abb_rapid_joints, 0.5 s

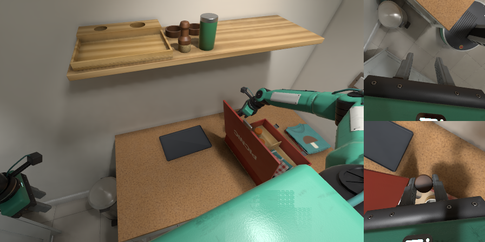R joints 58 66 -91 62 121 -37 -57, 619 -599 206, 40 25 -88, 54 -84 0, 31. L joints 54 67 -68 126 74 -82 -13, 445 287 368, 4 -11 -99, -94 -35 0, 44. Torso joints 927. Base. Head -24 48. Camera 127 -33 916, 61 -27 -75, -41 -91 0
T_ROB_R: MoveAbsJ [58.0,66.0,-90.8,62.4,120.6,-37.2,-56.6], vmax, fine, tool0;
T_ROB_R: g_MoveTo 30.9;
T_ROB_L: MoveAbsJ [53.9,66.9,-67.8,126.2,74.0,-82.0,-13.0], vmax, fine, tool0;
T_ROB_L: g_MoveTo 43.7;
Set_torso [927.1];
Set_base [0.0,0.0,0.0];
Set_head [-23.9,48.1];

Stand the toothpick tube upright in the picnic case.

T_ROB_R: MoveAbsJ [51.0,67.6,-85.2,61.6,127.4,-46.7,-84.7], vmax, fine, tool0;
T_ROB_R: g_MoveTo 21.0;
Set_head [-23.9,48.2];
